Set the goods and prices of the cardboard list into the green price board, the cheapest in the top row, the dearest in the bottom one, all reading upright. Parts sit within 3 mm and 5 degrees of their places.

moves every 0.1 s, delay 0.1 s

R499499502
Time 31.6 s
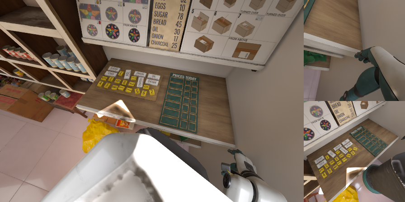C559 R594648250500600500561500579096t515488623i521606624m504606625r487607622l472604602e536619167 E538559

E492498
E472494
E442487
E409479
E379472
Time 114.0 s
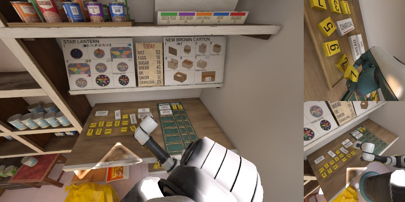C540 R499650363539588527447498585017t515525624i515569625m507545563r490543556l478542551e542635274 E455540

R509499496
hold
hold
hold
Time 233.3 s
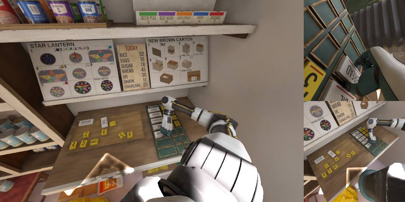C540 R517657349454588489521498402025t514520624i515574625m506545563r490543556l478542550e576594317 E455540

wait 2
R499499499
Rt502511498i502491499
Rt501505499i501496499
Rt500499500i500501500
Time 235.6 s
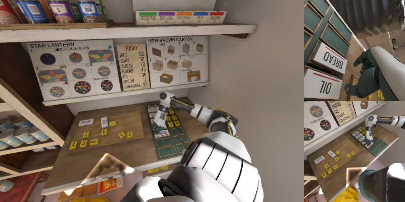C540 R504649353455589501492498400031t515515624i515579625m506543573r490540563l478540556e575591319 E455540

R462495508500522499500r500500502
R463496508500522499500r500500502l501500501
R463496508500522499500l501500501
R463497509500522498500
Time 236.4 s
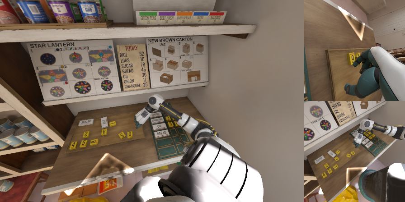C540 R476647361467592523439498421031t515515624i515579626m506544574r490540566l479539559e561609316 E455540

R463499508500522498500
R462498508500522499500
R462499508499522499500
R462500509499522499500
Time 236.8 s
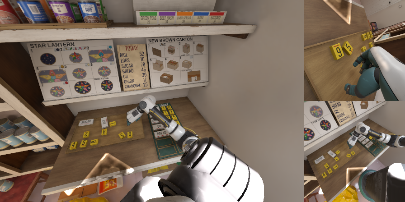C540 R463647365476592530419498442031t515515624i515579626m506544574r490540566l479539559e545620311 E455540

R463501509499522499500
R463501510499522499500
R463501510499522499500
R463501510499522499500
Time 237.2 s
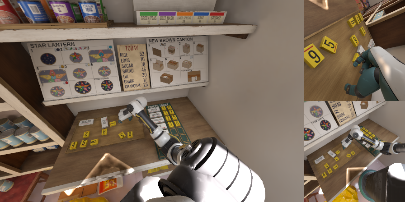C540 R449648370487594533405498468031t515515624i515579626m506544574r490540566l479539559e525626305 E455540

R463501509499522500500
R463501510500522500500
R463502510500522500500
R467502508499519499500
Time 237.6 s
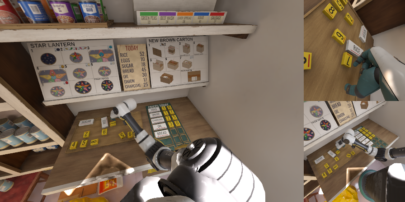C540 R435649374497594533400498496031t515515624i515579626m506544574r490540566l479539559e505626300 E455540

R473502507499516500500
R483500504500511500500
hold
R498498499
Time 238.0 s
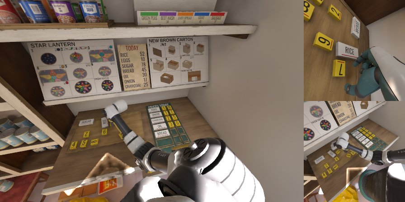C540 R426650377503595532401498515031t515515624i515579626m506544574r490540566l479539559e493622297 E455540

R501499499
hold
hold
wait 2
R501498498
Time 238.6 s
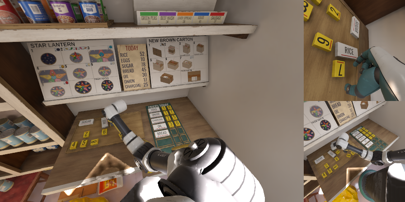C540 R426650377503595532401498516031t515515624i515579626m506544574r490540566l479539559e492622297 E455540

hold
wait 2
B500500502
B499501511
B497503527
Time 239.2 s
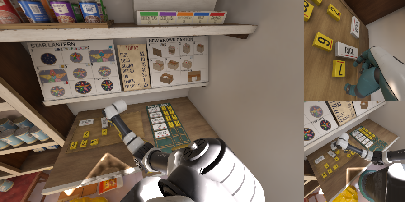C540 R426650377503595532401498516031t515515624i515579626m506544574r490540566l479539559e492622297 E455540

B495505544
B494506558
B493507566
B492508571
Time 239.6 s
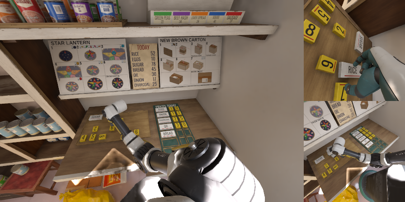C540 R426650376503595532401498516031t515515624i515579626m506544574r490540566l479539559e492622296 E455540

B492508573
B493507568
B494506559
B495505546
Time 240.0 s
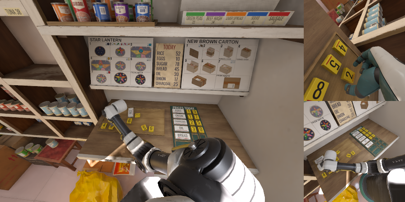C540 R426650377503595532401498516031t515515624i515579626m506544574r490540566l479539559e493622297 E455540

B496503531
B498501513
hold
hold
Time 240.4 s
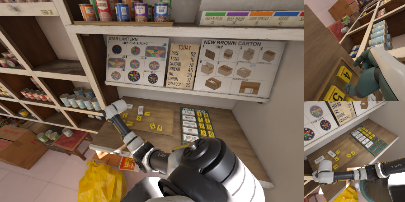C540 R427650377504595532401498516031t515515624i515579626m506544574r490540566l479539559e493622297 E455540

hold
hold
hold
hold
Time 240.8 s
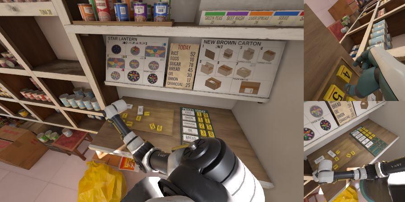C540 R426650377503595532401498516031t515515624i515579626m506544574r490540566l479539559e492622296 E455540

hold
hold
R499501501t501504500i500496500
R498504503i500495499
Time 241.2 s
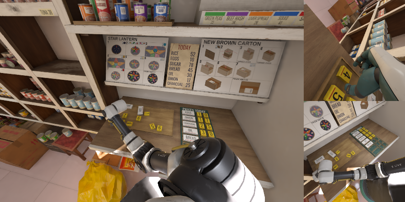C540 R426650377503595532401498516031t515515624i515578626m506544574r490540566l479539559e492622297 E455540

R498506504501501500500t500503500i499497500
R498506503t500504500i500496500
R499508501t500499500i500501500
R499509500t500499500i500501500
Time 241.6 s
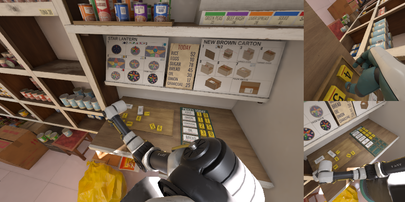C540 R426653378504594533401498517024t515520624i515573625m506544574r490540566l479539559e492622297 E455540

R500510499t500499500
R500509499
R500507499
R500505498
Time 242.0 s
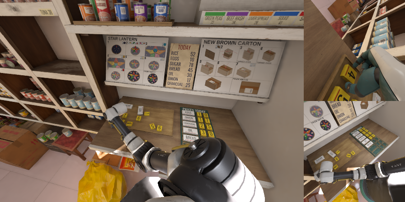C540 R426657379504594533401498517026t515518624i515575625m506544574r490540566l479539559e492622297 E455540

R500502498
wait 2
R500498499
hold
Rt500505500i500495500
hold
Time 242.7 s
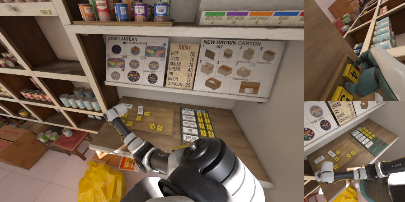C540 R426659378504594533401498517026t515518624i515575625m506544574r490540566l479539559e493622297 E455540

Ri500495500
Rt500504500i500495500
hold
Rt500501500i500497499
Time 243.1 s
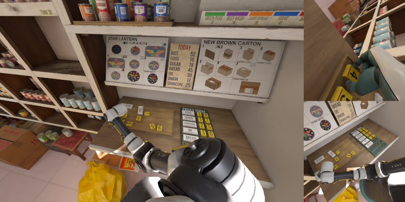C540 R426659379504594533401498517018t515523624i515570626m506544574r490540566l479539559e493622297 E455540

Rt500505499i500493498m500500499r500500499l500500499
Rt501510498i501489497m500500497r500500497l500500497
R500496499t501511498
R500492499t501512498i502489498m500500497r500500497l501500498
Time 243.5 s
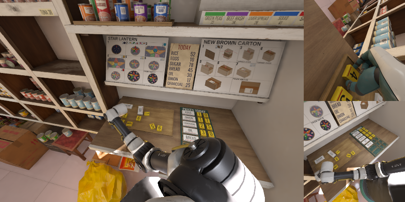C540 R426659379504594533401498517017t515524624i515568625m506544572r490540564l479540557e493622297 E455540

R500486499m500500497r500500497l501501498
R500482498m500500497r500500497l501501498
R507481497500497500500m500500497r500500497l500500498
R519482494500492500500m500500497r500500497l500500498
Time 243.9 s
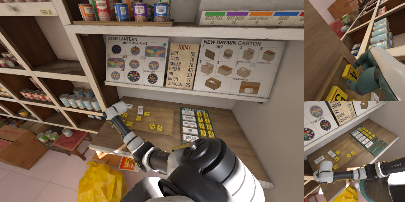C540 R426654378504594533401498516017t515524624i516568626m506544568r490540561l479540554e492622297 E455540

R534486493500486500500
R544490491500482500500m500500497r500501498l500501498
R549495490500479500500
R550497489499478500500
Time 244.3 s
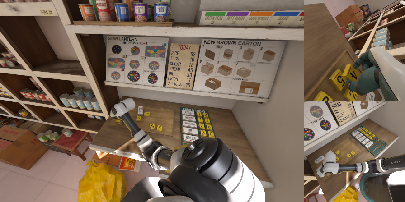C540 R438650376497594533400498498017t515524624i516568626m506544565r491540558l479541552e503625300 E455540

R549498489499478500500m500501498r499501499l500501499
R549499489499478500500
R546499490499480500500
R540499492499482500500t501511497r500502499
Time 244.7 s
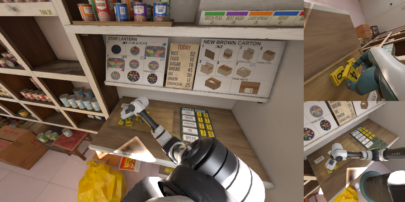C540 R456649372488594531405498470017t515524624i516568626m506545563r490541557l478542551e527626306 E455540

R528499494500488500500
R514499496500494500500
hold
hold
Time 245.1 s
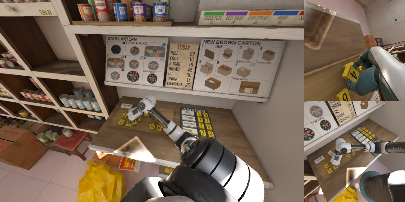C540 R465649370484594529410498457017t515524624i516569626m506545562r490543556l478542551e543621310 E455540

hold
hold
hold
B500500498
B500500490
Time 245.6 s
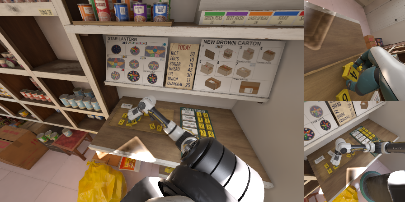C540 R465650370484594529410498457017t515524624i516569626m506545562r490543556l478542551e543621310 E455540

B500500479
B501500468
B501501457
B501501448
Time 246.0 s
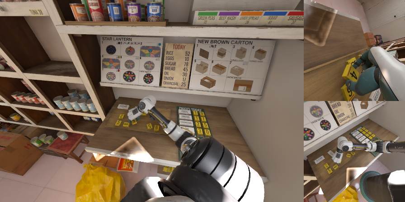C540 R465650370484594529410498457017t515524624i516569626m506545562r490543556l478542551e543621310 E455540

B501501439
B501501431
B501501425
B501501421
